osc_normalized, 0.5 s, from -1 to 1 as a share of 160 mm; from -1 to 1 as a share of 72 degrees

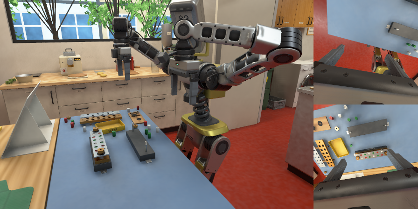R 403 12 352, 0 0 -100, 0 100 0, 110. L 285 326 322, 0 0 -100, 0 -100 0, 110. Base. Camera 629 908 513, -37 -87 -31, -92 40 -1

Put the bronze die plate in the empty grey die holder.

[0.091, -0.438, -0.261, 0.001, -0.001, -0.016, -0.33, 0.000, 0.000, 0.000, 0.000, 0.000, 0.000, -1.00, 0.000, 0.000, 0.000]
